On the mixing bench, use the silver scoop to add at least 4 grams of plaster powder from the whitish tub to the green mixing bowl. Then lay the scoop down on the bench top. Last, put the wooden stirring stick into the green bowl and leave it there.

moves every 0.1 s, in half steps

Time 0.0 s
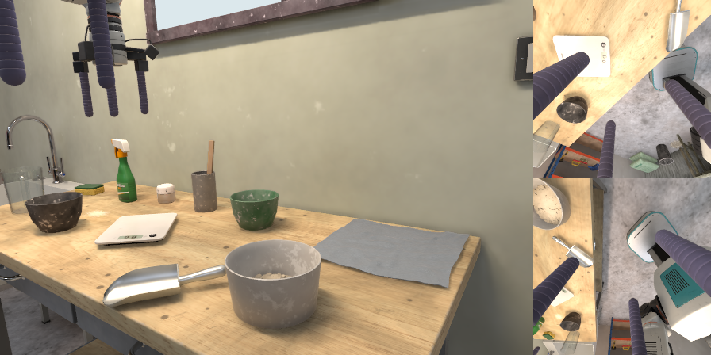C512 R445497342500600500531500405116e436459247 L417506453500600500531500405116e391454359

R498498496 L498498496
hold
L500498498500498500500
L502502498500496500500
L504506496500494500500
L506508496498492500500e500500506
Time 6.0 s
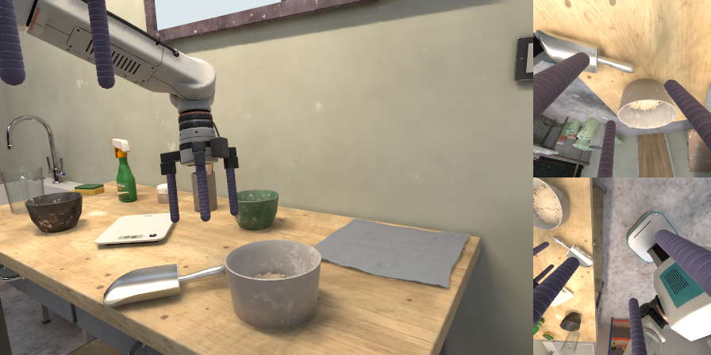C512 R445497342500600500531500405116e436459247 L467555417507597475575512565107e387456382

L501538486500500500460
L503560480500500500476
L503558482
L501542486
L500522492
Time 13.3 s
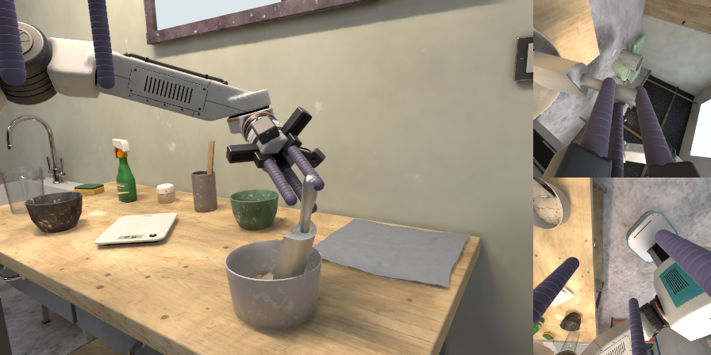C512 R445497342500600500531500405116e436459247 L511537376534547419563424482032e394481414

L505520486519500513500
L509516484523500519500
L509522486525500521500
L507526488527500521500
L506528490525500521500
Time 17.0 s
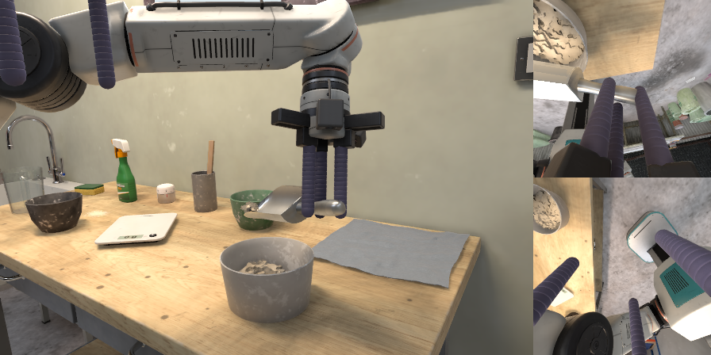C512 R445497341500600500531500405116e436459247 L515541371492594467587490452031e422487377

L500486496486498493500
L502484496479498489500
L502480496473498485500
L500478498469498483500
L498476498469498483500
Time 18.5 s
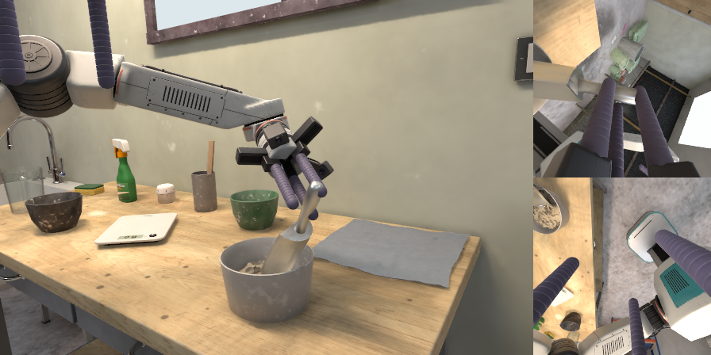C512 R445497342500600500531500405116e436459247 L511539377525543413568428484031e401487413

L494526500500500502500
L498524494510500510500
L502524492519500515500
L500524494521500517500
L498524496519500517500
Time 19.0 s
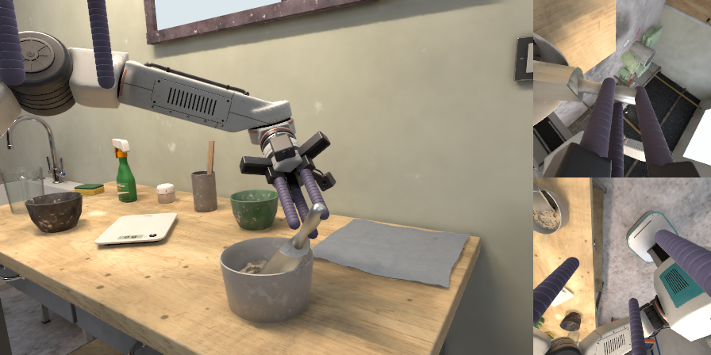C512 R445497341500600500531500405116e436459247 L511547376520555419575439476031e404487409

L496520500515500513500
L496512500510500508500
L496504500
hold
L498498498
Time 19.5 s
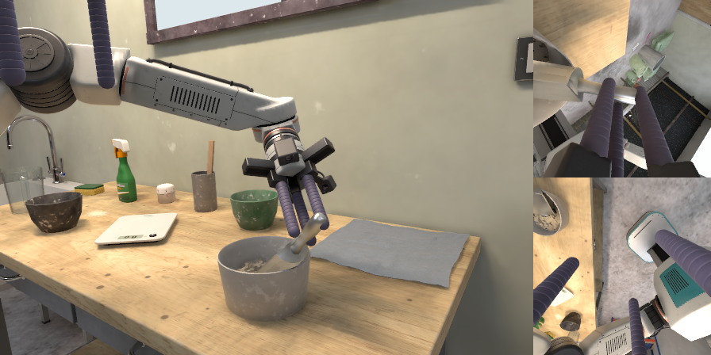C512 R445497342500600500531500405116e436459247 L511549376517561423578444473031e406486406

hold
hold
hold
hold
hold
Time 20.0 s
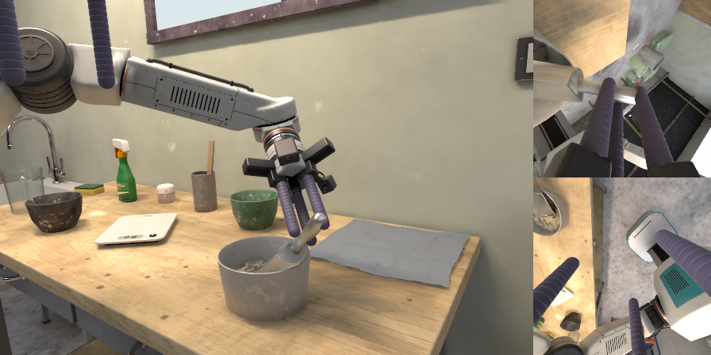C512 R445497342500600500531500405116e436459247 L511549376517561423578444473031e406486406

hold
hold
hold
hold
hold
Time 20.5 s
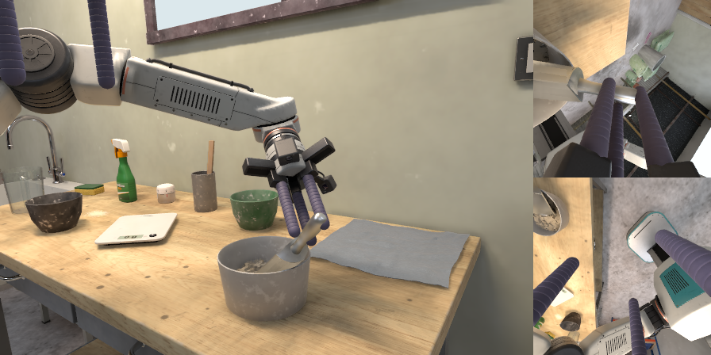C512 R445497342500600500531500405116e436459247 L511549376517561423578444473031e406486406

hold
hold
hold
hold
hold
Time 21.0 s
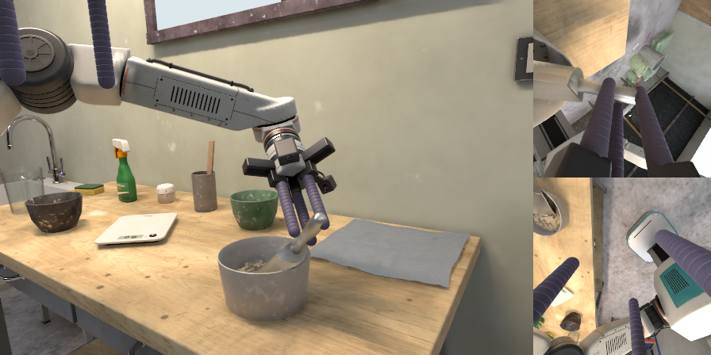C512 R445497342500600500531500405116e436459247 L511549376517561423578444473031e406486406

hold
hold
hold
hold
hold
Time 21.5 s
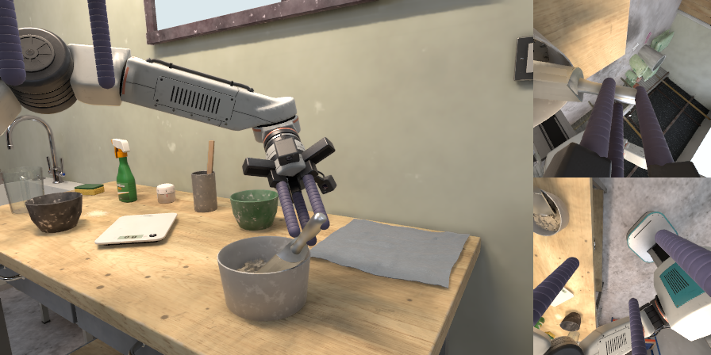C512 R445497342500600500531500405116e436459247 L511549376517561423578444473031e406486406

hold
hold
hold
hold
hold
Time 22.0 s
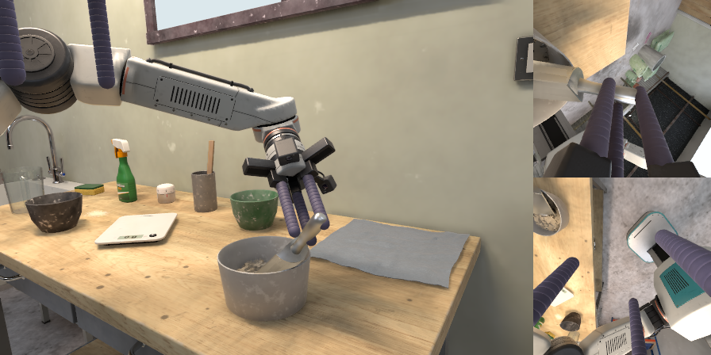C512 R445497342500600500531500405116e436459247 L511549376517561423578444473031e406486406

hold
hold
hold
hold
hold
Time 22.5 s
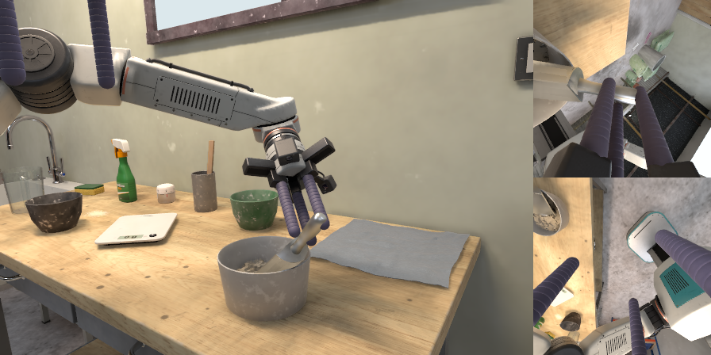C512 R445497342500600500531500405116e436459247 L511549376517561423578444473031e406486406

hold
hold
hold
hold
hold
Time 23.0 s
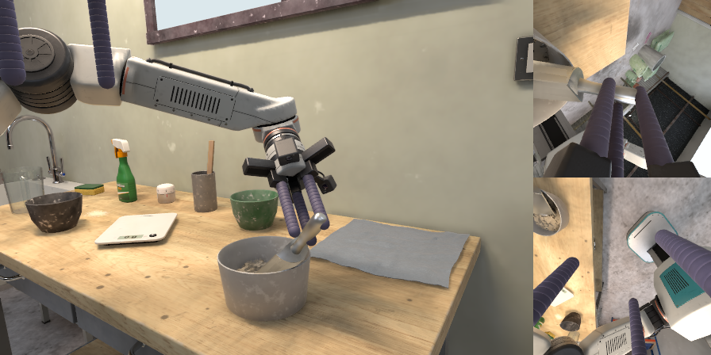C512 R445497342500600500531500405116e436459247 L511549376517561423578444473031e406486406

hold
hold
hold
hold
hold
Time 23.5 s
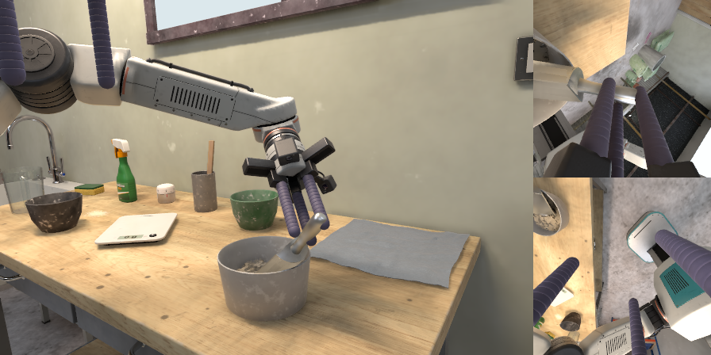C512 R445497342500600500531500405116e436459247 L511549376517561423578444473031e406486406

hold
hold
hold
hold
hold
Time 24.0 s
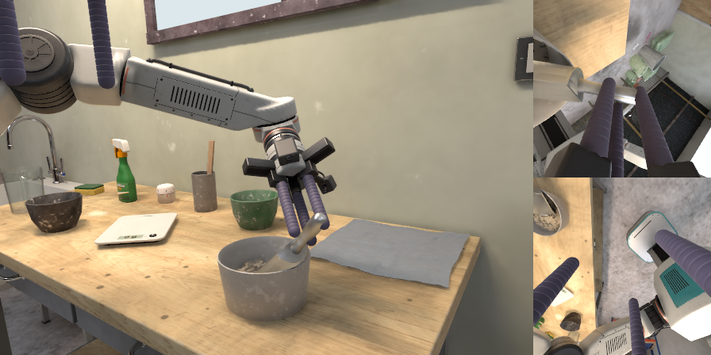C512 R445497342500600500531500405116e436459247 L511549376517561423578444473031e406486406

hold
hold
hold
hold
hold
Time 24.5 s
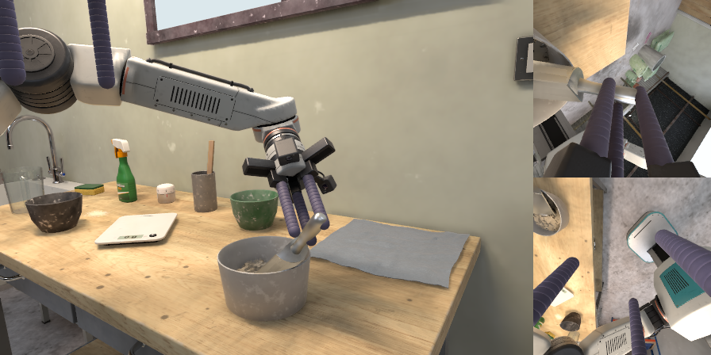C512 R445497342500600500531500405116e436459247 L511549376517561423578444473031e406486406

L498502496504500504500
L498508498506500508500
L496516500510500510500
L494522502513500511500
L494520502510500510500
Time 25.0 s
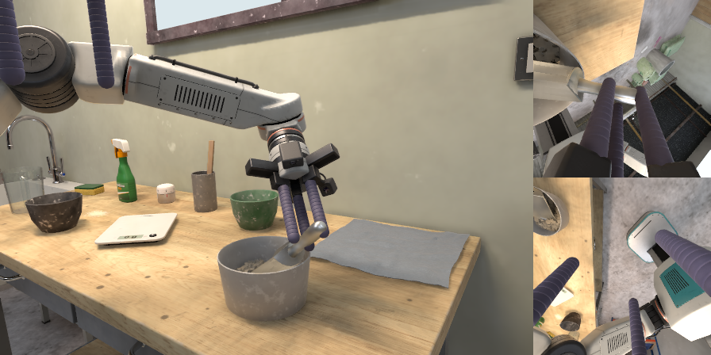C512 R445497342500600500531500405116e436459247 L511552377512568427582452469031e409486403

L494518502508500506500
L494514500
hold
L496498498500500500500
hold
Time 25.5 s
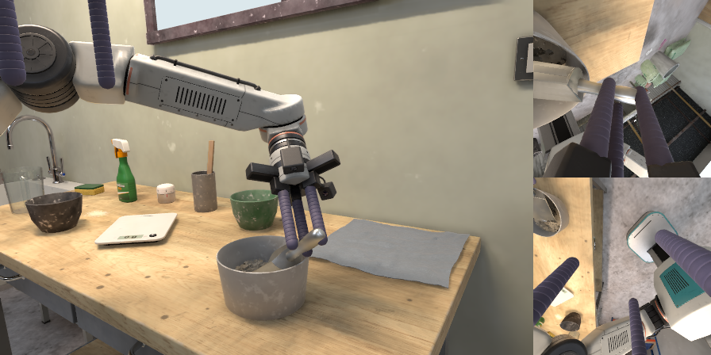C512 R445497342500600500531500405116e436459247 L510555378510571430584456467031e410486402

hold
hold
hold
hold
hold
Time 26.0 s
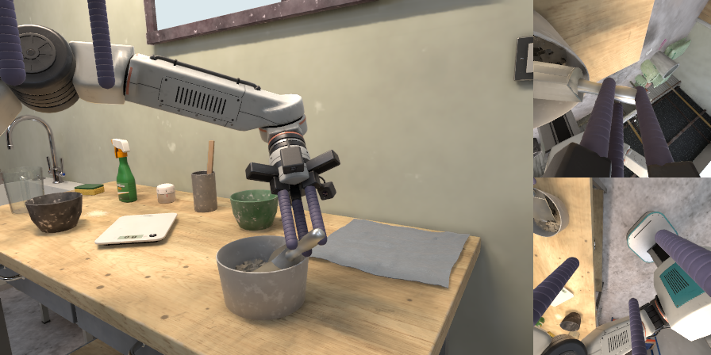C512 R445497342500600500531500405116e436459247 L510555378510571430584456467031e410486402

hold
hold
hold
hold
hold
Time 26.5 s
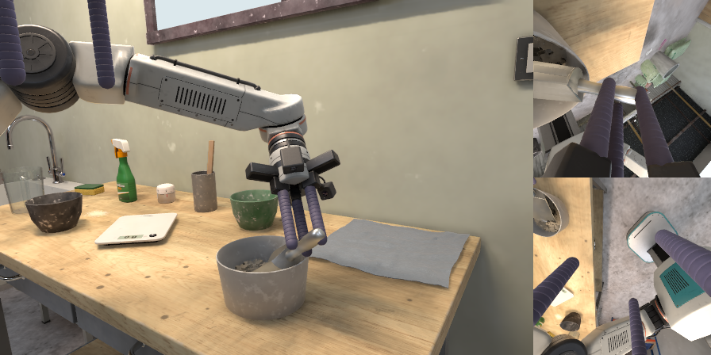C512 R445497342500600500531500405116e436459247 L510555378510571430584456467031e410486402

hold
hold
hold
hold
hold
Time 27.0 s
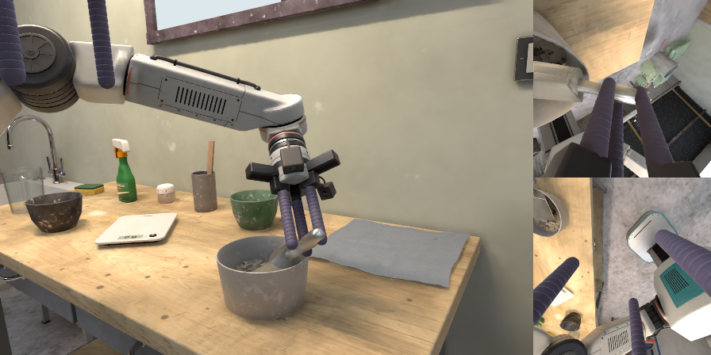C512 R445497342500600500531500405116e436459247 L510555378510571430584456467031e410486402

hold
hold
hold
hold
hold
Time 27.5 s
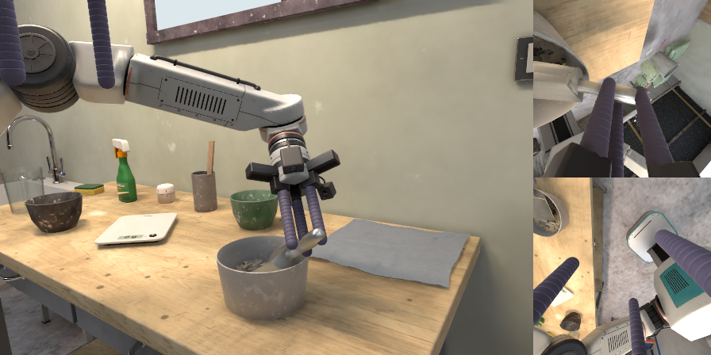C512 R445497342500600500531500405116e436459247 L510555378510571430584456467031e410486402

hold
hold
hold
hold
hold
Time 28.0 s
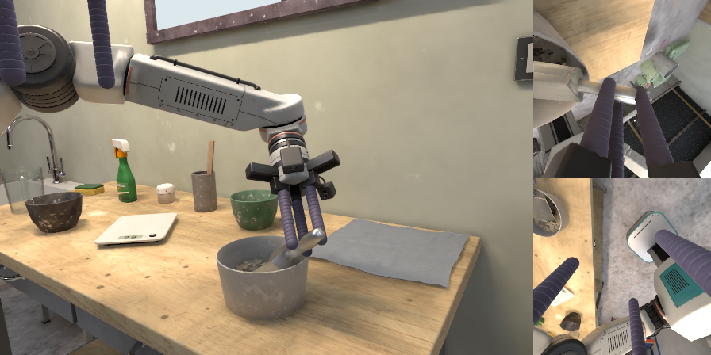C512 R445497342500600500531500405116e436459247 L510555378510571430584456467031e410486402

hold
hold
hold
hold
hold
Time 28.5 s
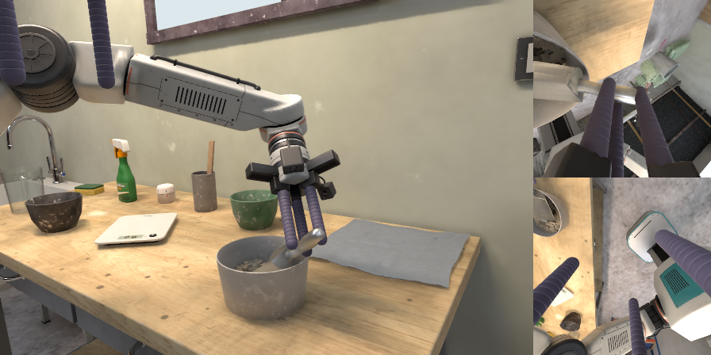C512 R445497342500600500531500405116e436459247 L510555378510571430584456467031e410486402

hold
hold
hold
hold
hold
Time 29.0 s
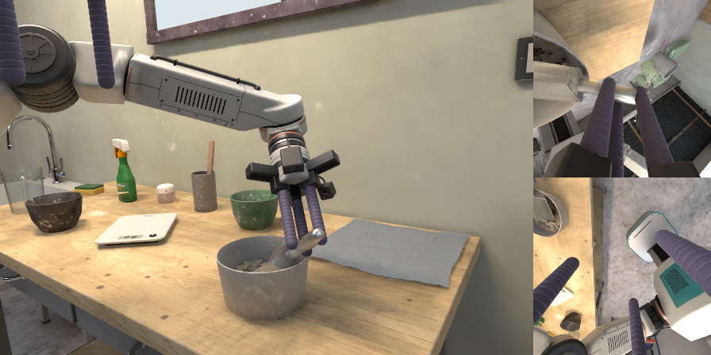C512 R445497342500600500531500405116e436459247 L510555378510571430584456467031e410486402

hold
hold
hold
hold
hold
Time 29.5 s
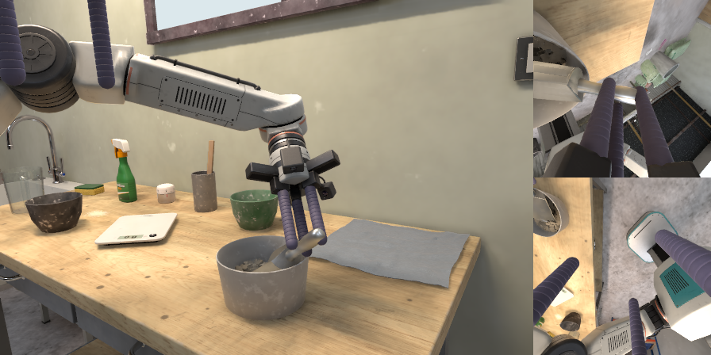C512 R445497342500600500531500405116e436459247 L510555378510571430584456467031e410486402

hold
hold
hold
hold
hold
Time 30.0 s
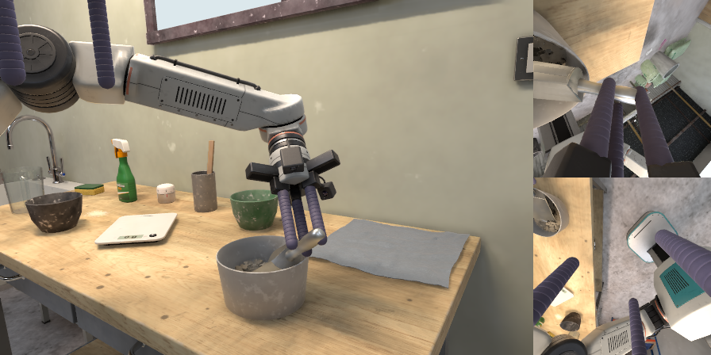C512 R445497342500600500531500405116e436459247 L510555378510571430584456467031e410486402

hold
hold
L498504498502500502500
L498510498504500504500
L498514498506500506500
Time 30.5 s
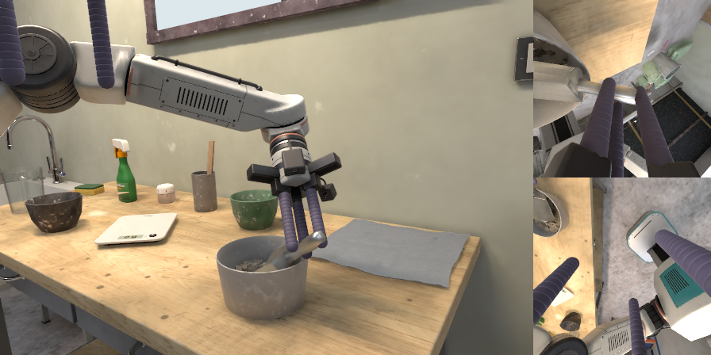C512 R445497342500600500531500405116e436459247 L510556378509572431584458467031e410486401

L496516500506500506500
L494514502506500506500
L494512502506500506500
L494512502508500506500
L498510500510500508500
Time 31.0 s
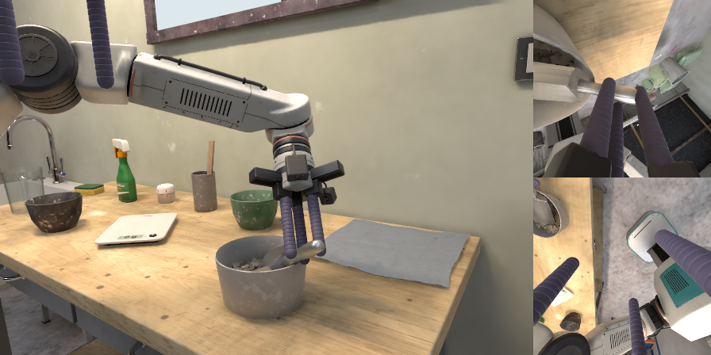C512 R445497342500600500531500405116e436459247 L509559379504577437587466464031e412487398

L500504496510500510500
L500498494510500510500
L500488496510500508500
L498474496508500508500
L498458496508500506500
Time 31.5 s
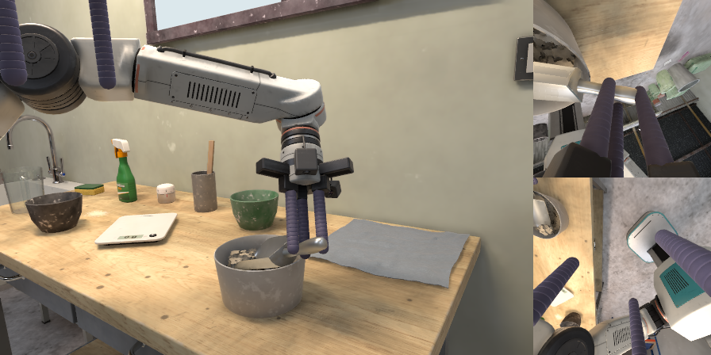C512 R445497342500600500531500405116e436459247 L510556378498582443589476462031e415487393

L502448494506502506500
L505440488
L507440486
L506452490
L502470492
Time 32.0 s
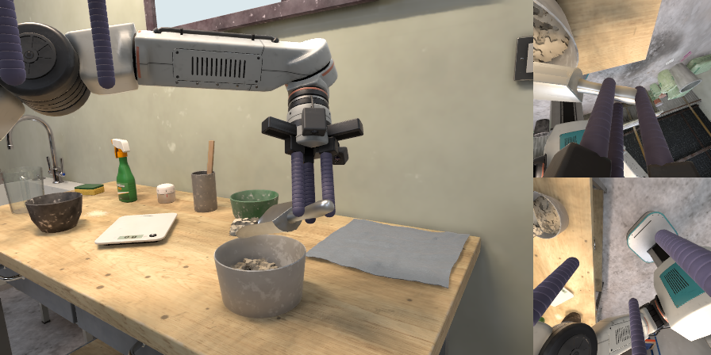C512 R445497341500600500531500405116e436459247 L512542376496584445589479460031e418487390

L498486494
hold
hold
L496498498502500500500
hold
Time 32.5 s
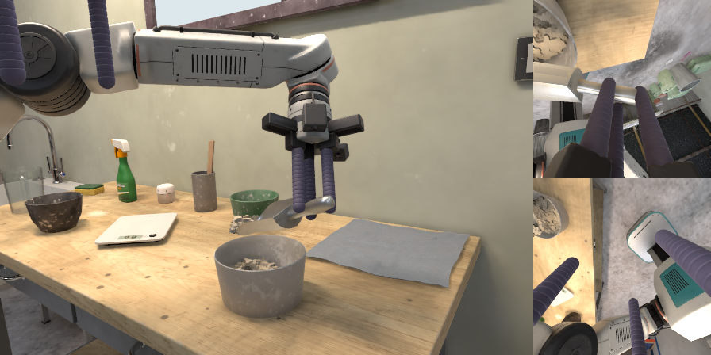C512 R445497342500600500531500405116e436459247 L512541376496584445589479460031e418488389

hold
hold
hold
L496498504504502502500
L493500512508504504500
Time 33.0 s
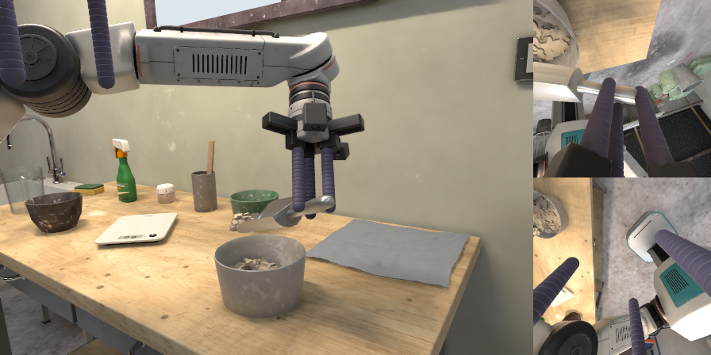C512 R445497342500600500531500405116e436459247 L512541376495584446589479460031e418488389

L489506525514508505500
L484510539518514507500
L473510555520522507500
L463512568520528507500
L452510576516532503500
